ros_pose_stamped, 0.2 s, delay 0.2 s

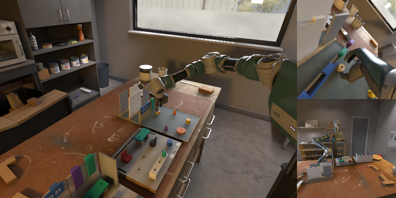R 455 -506 63, 0 0 -100, -31 -95 0, 41, tips 15 19 125, 24 75 126, 6 75 125, -10 40 66, -21 39 60. Base. Camera 536 458 656, -2 -87 -49, -100 1 2
pose: {position: {x: 0.4551, y: -0.5059, z: 0.0629}, orientation: {x: -0.987, y: 0.158, z: -0.001, w: 0.000}}
gripper: {position: 0.0414}
thumb: {thumb_x: 0.0148, thumb_y: 0.0186, thumb_z: 0.1245}
index: {index_x: 0.0237, index_y: 0.0750, index_z: 0.1255}
middle: {middle_x: 0.0063, middle_y: 0.0749, middle_z: 0.1251}
ring: {ring_x: -0.0099, ring_y: 0.0401, ring_z: 0.0662}
little: {little_x: -0.0213, little_y: 0.0394, little_z: 0.0599}
base: {forward: 0.0000, left: 0.0000, turn_left: 0.000}

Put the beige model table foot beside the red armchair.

pose: {position: {x: 0.4544, y: -0.5070, z: 0.0585}, orientation: {x: -0.987, y: 0.160, z: 0.000, w: -0.001}}
gripper: {position: 0.0413}
thumb: {thumb_x: 0.0147, thumb_y: 0.0183, thumb_z: 0.1245}
index: {index_x: 0.0236, index_y: 0.0747, index_z: 0.1254}
middle: {middle_x: 0.0063, middle_y: 0.0745, middle_z: 0.1253}
ring: {ring_x: -0.0100, ring_y: 0.0402, ring_z: 0.0657}
little: {little_x: -0.0209, little_y: 0.0397, little_z: 0.0592}
base: {forward: 0.0000, left: -0.0001, turn_left: 0.000}
